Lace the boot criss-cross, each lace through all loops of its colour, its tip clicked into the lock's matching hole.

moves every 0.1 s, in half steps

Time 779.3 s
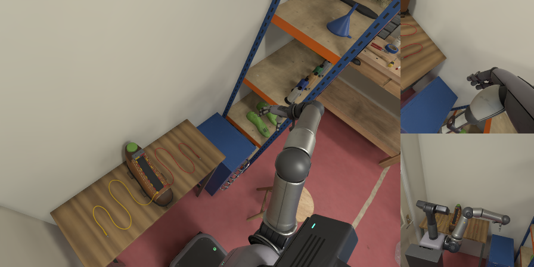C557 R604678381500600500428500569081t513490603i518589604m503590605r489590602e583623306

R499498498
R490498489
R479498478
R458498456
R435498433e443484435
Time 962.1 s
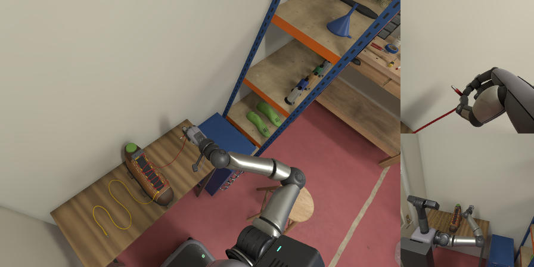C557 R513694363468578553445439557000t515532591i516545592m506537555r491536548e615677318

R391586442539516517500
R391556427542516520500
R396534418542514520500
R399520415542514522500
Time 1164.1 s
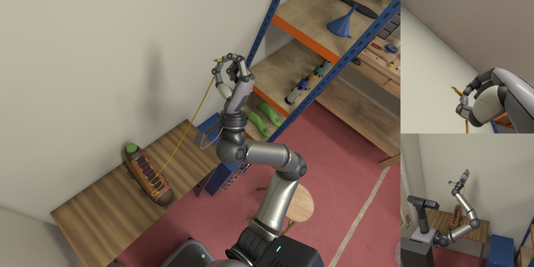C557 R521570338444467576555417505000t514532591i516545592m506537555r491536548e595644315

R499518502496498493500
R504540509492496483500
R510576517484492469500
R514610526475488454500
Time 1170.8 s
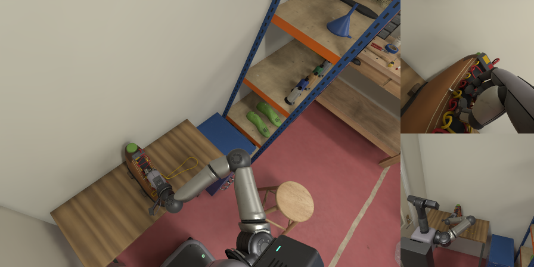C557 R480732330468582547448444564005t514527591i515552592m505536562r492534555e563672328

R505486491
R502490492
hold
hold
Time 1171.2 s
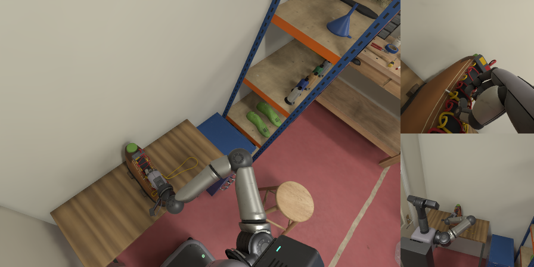C557 R480730329468582547448444564005t514527591i515552592m505536562r492534555e563671328

hold
R493500494506502493500
R487502488512504485500
R476504481522508473500
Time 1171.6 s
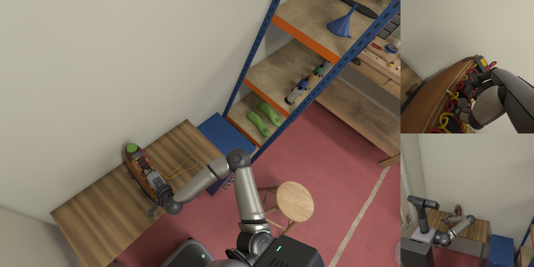C557 R480730329472582550446444563005t514527591i515552592m505536562r492534555e561671328

R469506475528508466500
R472512482524508471500
R481516495518506480500
R490518506
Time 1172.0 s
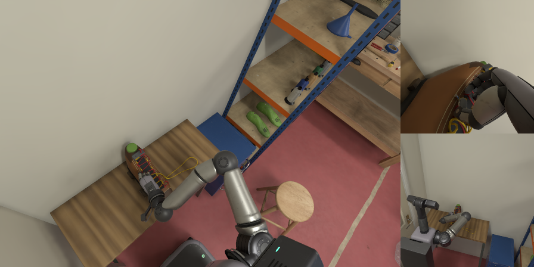C557 R476732327486579560441444558005t514527591i515552592m505536562r492534555e550670324

R495516509503502495500
R498512508
hold
hold
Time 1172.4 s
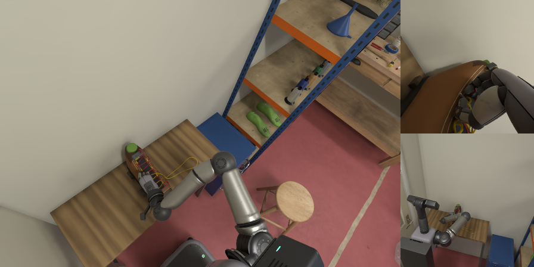C557 R476734329487578561440445558005t514527590i515552592m505536562r492534555e548671324

hold
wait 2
Rt501505500i501495500
hold
Rt500504500i501494499
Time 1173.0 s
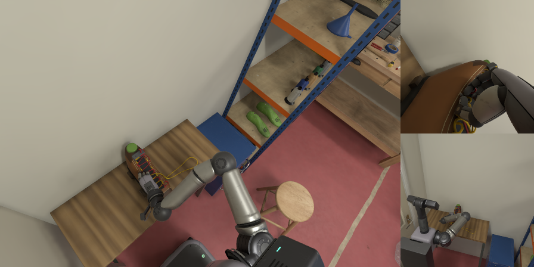C557 R476734328487578561440445558000t515531590i516548592m505536562r492534555e548671324

R498500499t500503500i501494499
hold
Rt500498500i500499500
Rt500502498i500497498m500500499r500500499
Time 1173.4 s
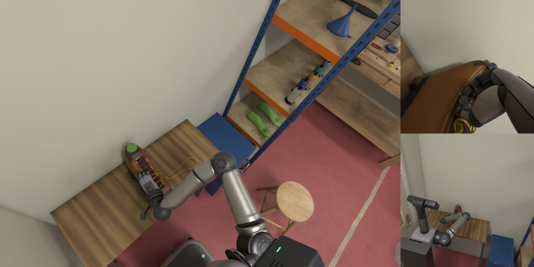C557 R476734328487578561440445558000t515531590i516545592m505536562r492534555e548671324

Rt500504498i500495498m500500497r500500497
hold
Ri501496498m500500497
Ri501495497m500500497r500500498
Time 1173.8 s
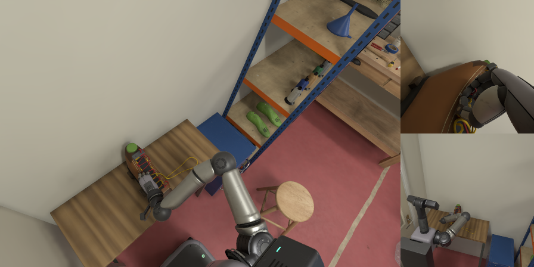C557 R476734328487578561440445558000t514531590i516544592m505537559r492534553e548671324

Rr500500498
hold
Rm500500497r500500498
hold
R497502497498496501500
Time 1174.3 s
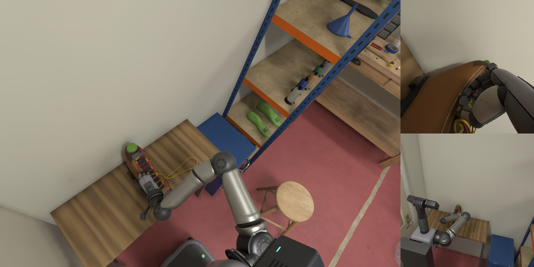C557 R476734328487578561440445558000t514530590i516544592m506537555r492534550e548671324

R491502494494492507500m500501499r500501499
R485502488489488511500
R477504484485486517500e516512509
R470504480483486516500e512516507
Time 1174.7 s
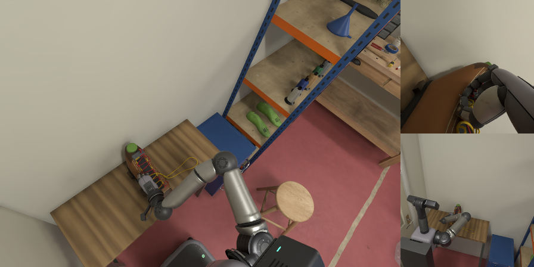C557 R474735327481580557440445558000t514530591i516544592m506538554r492535549e549671325

R467506477t501504498i501497498
R469504477t501503499m500500501
R473504478m500499502r500500501
R477502484
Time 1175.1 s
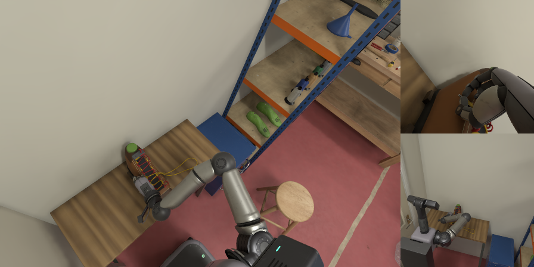C557 R469736324475582551440445558000t514530591i516544592m506537555r492535549e548673324

hold
hold
hold
hold
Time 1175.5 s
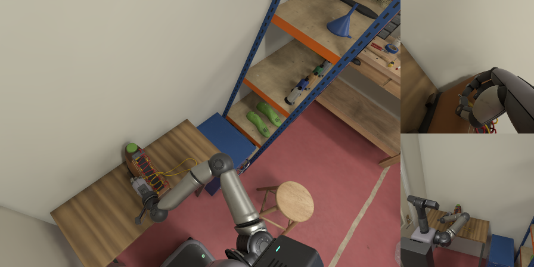C557 R467736323475582551440445558000t514530591i516544592m506537556r492535550e546674324

hold
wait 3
R493506481495498495500
R481514464487498488500
R462528432477498477500
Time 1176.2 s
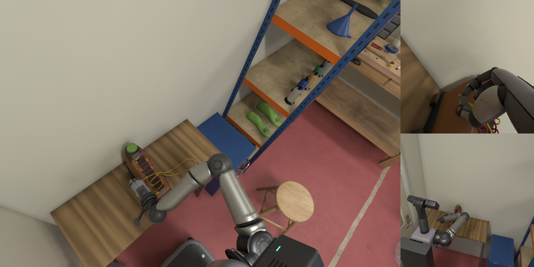C557 R466737320477584549438449560000t514530591i516544592m506537556r492535550e545674323

R447538405468500466500
R434548383459500458500e411526447
R430554374454500455500e410536441
R441560381449498457500
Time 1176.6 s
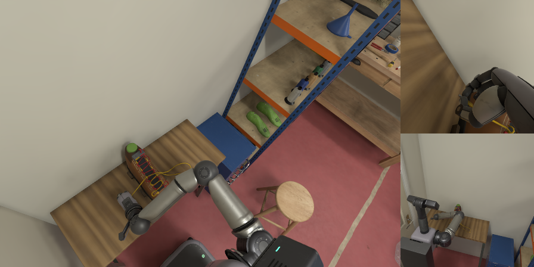C557 R457745303496595530430476568000t514530591i516544592m506537556r492535550e533677316

R458564402450496464500t501504498
R491562448456496480500
R520556495464498496500t500505497i500496498m500501499
R541550532473500509500r500501499
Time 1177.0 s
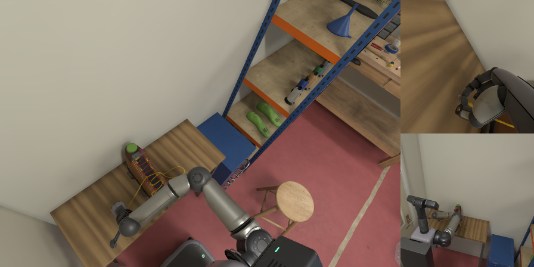C557 R455754295507599508428499569000t514530591i516544592m506537556r492535550e528683313

R548544546479500515500t500504498i500497499
R538540535486500513500
R523534521m500499501r500499501
R511524507t501503498
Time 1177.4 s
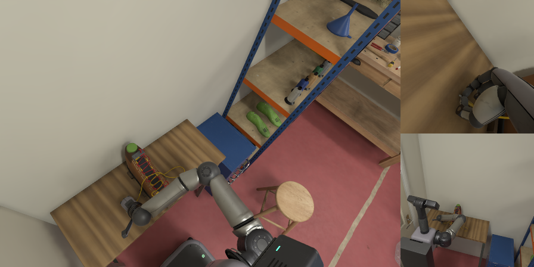C557 R461761300500600500428500569000t514531591i516544592m506537556r492535549e537686319

R504514501
hold
hold
hold
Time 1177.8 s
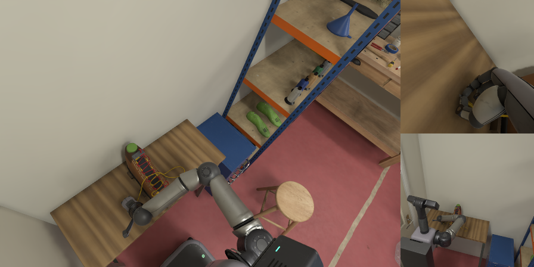C557 R461762300500600500428500569000t514530590i516544592m506536556r492535550e538687320

hold
Rt500502499i500498498m500500501
Rt500501500i500499500m500500501
Rt500499500i500501500m500500499
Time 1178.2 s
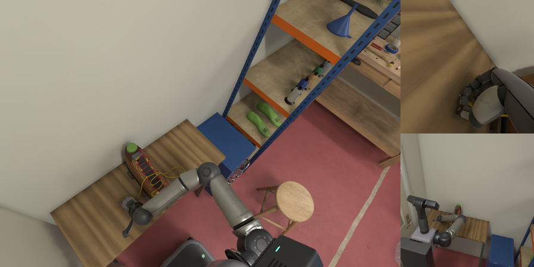C557 R461762300500600500428500569000t514530590i516544592m506536557r492535550e538687320

Rt500498500i500502500m500500499
Rt500496500i499504500
Rt500496500i499507500m500500502r500499502
Rt500498500m500500504r500499504
